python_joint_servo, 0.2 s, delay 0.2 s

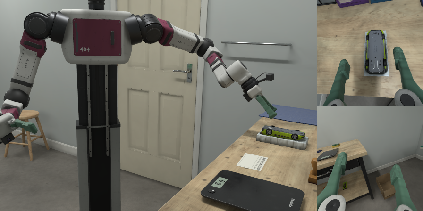R joints 1 19 80 -65 31 -74, 523 -234 1023, 88 47 -7, 40 -81 -42, 100. L joints -32 73 102 19 -47 -90, 311 651 1011, 42 55 -72, 83 -55 6, 100. Torso joints 876. Camera 1306 -39 1295, -95 23 -23, 23 97 2
right.servo_j([0.016, 0.331, 1.403, -1.134, 0.544, -1.294])
right.gripper.move(0.100)
left.servo_j([-0.563, 1.266, 1.773, 0.328, -0.815, -1.562])
left.gripper.move(0.100)
torso.move(0.876)

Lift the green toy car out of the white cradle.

right.servo_j([0.017, 0.331, 1.402, -1.134, 0.544, -1.294])
left.servo_j([-0.600, 1.228, 1.773, 0.258, -0.697, -1.707])
